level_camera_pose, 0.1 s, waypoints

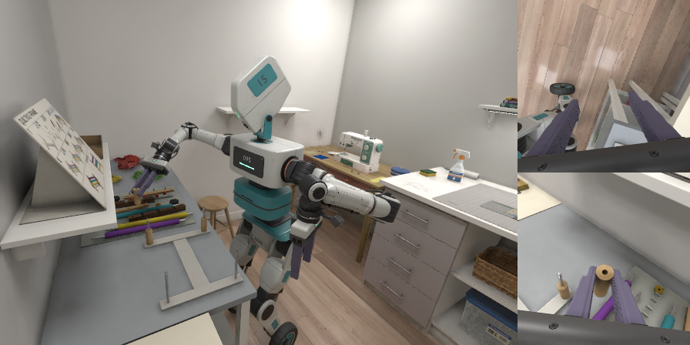R -480 498 1001, -34 61 -72, -91 0 42, 25. L 166 534 644, 0 100 0, -54 0 -84, 80. Base. Camera 709, 2 35 94, 100 -7 0
R380624500466561428409500542025 L541634411500600500446500416080 B500500500

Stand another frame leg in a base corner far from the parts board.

R386623488470560426407499537015
